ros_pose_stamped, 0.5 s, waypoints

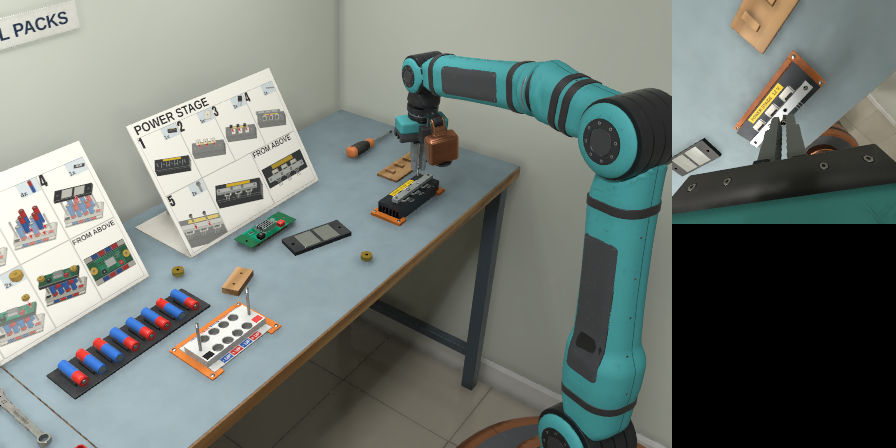R 641 205 98, 1 1 -100, 13 -99 -1, 8. Camera -718 566 850, 83 -10 -55, -13 -99 -1
pose: {position: {x: 0.6413, y: 0.2053, z: 0.0984}, orientation: {x: -0.998, y: -0.064, z: -0.003, w: 0.003}}
gripper: {position: 0.0081}

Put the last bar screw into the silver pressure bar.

pose: {position: {x: 0.6423, y: 0.2039, z: 0.0868}, orientation: {x: -0.998, y: -0.064, z: -0.002, w: 0.002}}
gripper: {position: 0.0000}
